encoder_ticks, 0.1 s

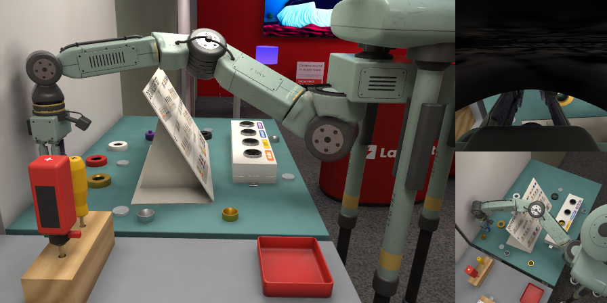R joints 25 120 -117 63 129 -83 28, 861 36 58, 0 0 -100, 0 -100 0, 27. Torso joints 606. Base. Camera 480 831 413, -1 -94 -34, -100 0 3
2334,3408,716,2760,3515,1105,2366,27,606,0,0,2048

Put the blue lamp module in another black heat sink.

2342,3395,734,2770,3493,1108,2377,27,604,0,0,2048
